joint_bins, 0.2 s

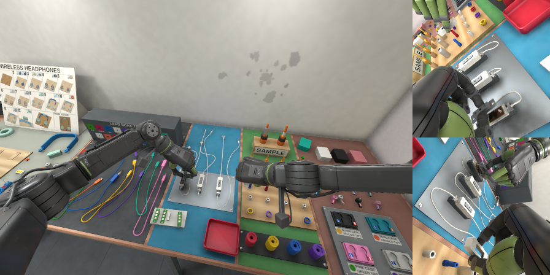R joints 94 55 -116 127 -147 38 -160, 460 -141 90, 48 -16 -86, 33 94 1, 6, tips 15 31 124, 16 60 125, 7 45 62, -10 43 56, -22 42 50. L joints 63 29 -69 74 100 -71 -67, 509 74 38, 0 -3 -100, 20 98 -3, 2, tips 18 -34 106, 19 -57 109, 6 -44 65, -10 -41 58, -21 -41 53. Torso joints 430. Base. Camera 119 -1 585, 74 -1 -67, -1 -100 0

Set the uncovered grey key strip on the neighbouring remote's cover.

128 128 128 128 128 128 128 0 128 128 128 128 128 128 128 128 128 128 128 128 128 128 128 128 119 126 130 123 131 137 0 128 128 128 128 128 128 128 128 128 128 128 128 128 128 128 128 128 128 128
